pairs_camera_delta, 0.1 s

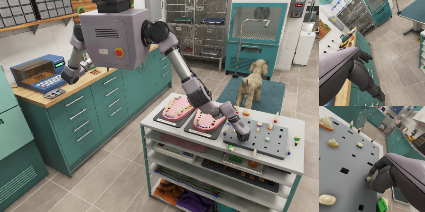R 502 202 1320, 8 84 53, 76 29 -58, 4, tips 15 32 124, 21 57 125, 5 43 74, -11 40 66, -27 38 59. L -384 -313 1758, 5 85 52, -36 50 -79, 96, tips 15 12 123, 26 -105 124, 5 -106 125, -16 -106 122, -40 -102 103. Base. Camera 922, -5 -85 -52

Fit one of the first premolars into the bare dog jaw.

R: position x=-1 y=-17 z=-10 grip=-4 thumb thumb_x=+2 thumb_y=+14 thumb_z=-5 index index_x=-1 index_y=-13 index_z=-5 middle middle_x=+0 middle_y=+0 middle_z=-2 ring ring_x=+0 ring_y=+0 ring_z=-3 little little_x=+0 little_y=+0 little_z=-2 | L: position x=+0 y=+0 z=+0
